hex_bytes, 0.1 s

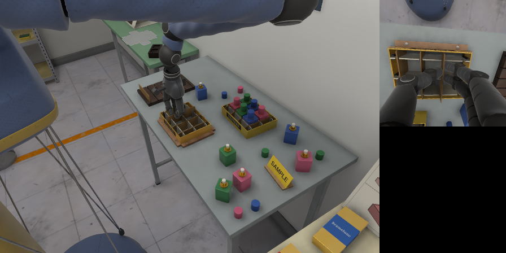R -113 683 894, -4 100 7, -49 -9 87, 0, tips 0 -11 177, 15 12 178, -15 11 178. Base. Camera 748, -5 65 76, 100 8 0

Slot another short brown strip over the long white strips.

7FE7FC7BB8368047FFF648007F380280081A80180081A801800800800
